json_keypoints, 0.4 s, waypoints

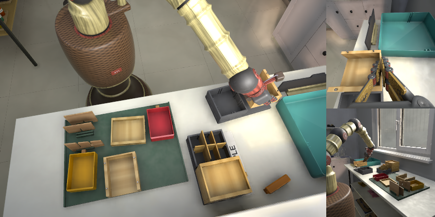R 801 414 113, 18 65 -74, 96 -29 -1, 5. Camera 939 -173 853, -40 25 -88, 55 84 -1
{"arm": {"points": [778.7, 336.5, 202.2, 789.0, 417.7, 113.6, 812.6, 410.6, 113.3]}}

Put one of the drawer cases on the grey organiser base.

{"arm": {"points": [780.5, 337.5, 186.6, 790.0, 417.4, 97.1, 809.3, 412.1, 96.6]}}
